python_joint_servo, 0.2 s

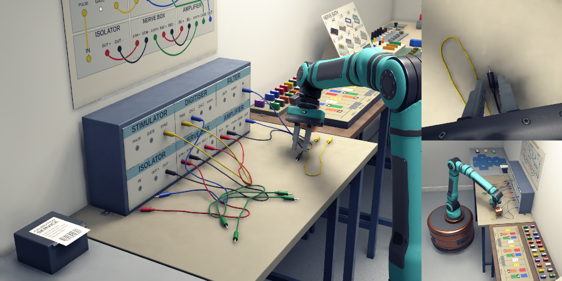R joints 30 8 101 17 92 38, 598 -238 37, -15 43 -89, 94 33 0, 22. Camera -421 1144 760, 66 -65 -38, -70 -71 -2
arm.servo_j([0.531, 0.136, 1.764, 0.303, 1.614, 0.660])
arm.gripper.move(0.022)

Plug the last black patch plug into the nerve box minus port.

arm.servo_j([0.530, 0.142, 1.795, 0.303, 1.575, 0.650])
